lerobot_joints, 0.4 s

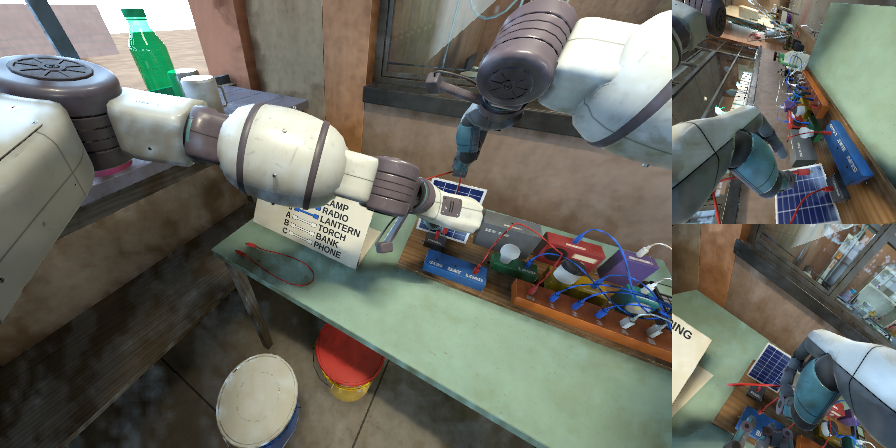R joints 128 50 -85 115 62 -94 83, 735 -187 319, 0 0 -100, 94 -34 0, 0, tips 23 47 134, 28 63 136, 9 55 80. L joints 128 27 -107 115 35 -28 12, 690 -189 216, 69 -23 -69, 20 97 -13, 12, tips 22 -35 153, 23 -80 155, 9 -54 93. Torso joints 405. Base. Camera 230 12 584, 75 10 -66, 14 -99 0
{"right_j1.pos": 127.8, "right_j2.pos": 49.6, "right_j3.pos": -85.2, "right_j4.pos": 115.2, "right_j5.pos": 62.4, "right_j6.pos": -94.1, "right_j7.pos": 82.6, "right_grip.pos": 0, "right_thumb_x.pos": 23.4, "right_thumb_y.pos": 47.2, "right_thumb_z.pos": 134.0, "right_index_x.pos": 28.4, "right_index_y.pos": 63.3, "right_index_z.pos": 135.5, "right_middle_x.pos": 8.8, "right_middle_y.pos": 55.4, "right_middle_z.pos": 79.7, "left_j1.pos": 128.0, "left_j2.pos": 27.1, "left_j3.pos": -106.5, "left_j4.pos": 115.4, "left_j5.pos": 34.5, "left_j6.pos": -28.0, "left_j7.pos": 12.5, "left_grip.pos": 10, "left_thumb_x.pos": 21.7, "left_thumb_y.pos": -35.3, "left_thumb_z.pos": 153.1, "left_index_x.pos": 23.5, "left_index_y.pos": -80.5, "left_index_z.pos": 154.6, "left_middle_x.pos": 8.6, "left_middle_y.pos": -54.5, "left_middle_z.pos": 92.7, "t1.pos": 405.0, "forward.pos": 0.0, "left.pos": 0.0, "turn_left.pos": 0.0}

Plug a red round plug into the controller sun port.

{"right_j1.pos": 127.8, "right_j2.pos": 49.6, "right_j3.pos": -85.2, "right_j4.pos": 115.2, "right_j5.pos": 62.4, "right_j6.pos": -94.1, "right_j7.pos": 82.6, "right_grip.pos": 0, "right_thumb_x.pos": 24.5, "right_thumb_y.pos": 51.8, "right_thumb_z.pos": 131.8, "right_index_x.pos": 28.7, "right_index_y.pos": 59.2, "right_index_z.pos": 133.3, "right_middle_x.pos": 8.8, "right_middle_y.pos": 55.2, "right_middle_z.pos": 80.3, "left_j1.pos": 127.4, "left_j2.pos": 26.1, "left_j3.pos": -106.8, "left_j4.pos": 113.3, "left_j5.pos": 34.6, "left_j6.pos": -27.0, "left_j7.pos": 11.9, "left_grip.pos": 10, "left_thumb_x.pos": 21.0, "left_thumb_y.pos": -34.5, "left_thumb_z.pos": 153.2, "left_index_x.pos": 23.5, "left_index_y.pos": -80.4, "left_index_z.pos": 154.6, "left_middle_x.pos": 8.6, "left_middle_y.pos": -54.6, "left_middle_z.pos": 92.3, "t1.pos": 405.0, "forward.pos": 0.0, "left.pos": 0.0, "turn_left.pos": 0.0}
